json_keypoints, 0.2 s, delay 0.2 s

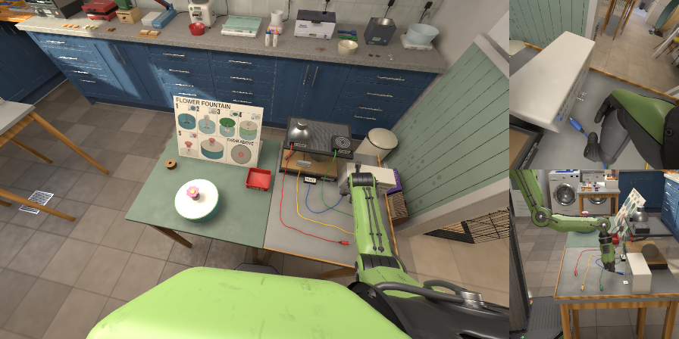R 497 -367 40, 28 28 -92, -20 -92 -34, 11, tips 17 29 107, 17 65 108, 7 44 75, -10 40 66. Base. Camera 119 6 798, 54 5 -84, 10 -100 0
{"arm": {"points": [463.3, -400.0, 150.7, 500.4, -352.8, 45.7, 494.1, -381.1, 35.3], "thumb": [17.3, 28.6, 106.6], "index": [17.5, 65.0, 108.1], "middle": [6.5, 43.9, 74.6], "ring": [-10.0, 40.2, 66.0]}, "base": [0.0, 0.0, 0.000]}

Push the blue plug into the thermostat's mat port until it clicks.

{"arm": {"points": [485.1, -402.7, 121.1, 531.6, -355.3, 19.9, 521.4, -382.0, 7.5], "thumb": [17.2, 28.8, 106.7], "index": [17.4, 64.8, 108.1], "middle": [6.5, 44.0, 74.8], "ring": [-10.0, 40.0, 65.4]}}
